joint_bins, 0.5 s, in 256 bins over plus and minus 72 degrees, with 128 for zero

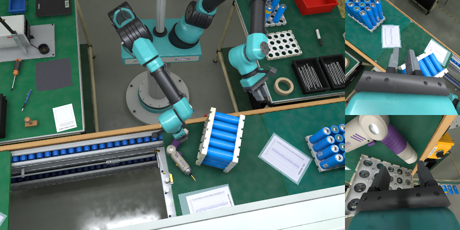R joints -23 52 76 0 55 91, 689 31 951, -6 32 -94, -93 -36 -6, 66. L joints -5 15 91 103 -45 76, 653 353 1216, 68 48 -55, 58 -82 1, 20. Camera 1180 -141 2257, -41 10 -91, 10 99 7

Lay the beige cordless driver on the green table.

122 129 137 95 127 109 179 128 128 128 128 128 128 55
